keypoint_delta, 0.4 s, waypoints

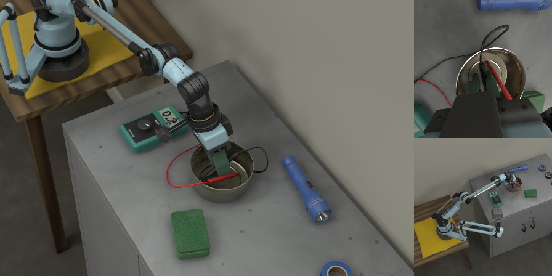R 89 1133 874, 31 93 -18, 37 -29 -88, 18. Camera 2062, 4 76 64, 100 -5 0

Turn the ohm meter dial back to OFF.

R494476504
